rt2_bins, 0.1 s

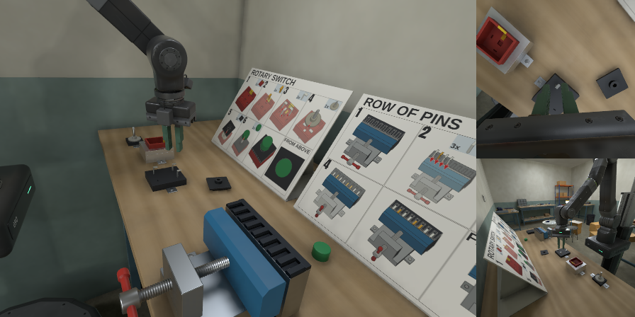R 512 -4 84, 7 10 -99, 79 -61 -1, 18. Camera 372 -630 351, 43 80 -42, 90 -44 8

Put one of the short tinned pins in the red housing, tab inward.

0 129 121 128 128 128 97 213
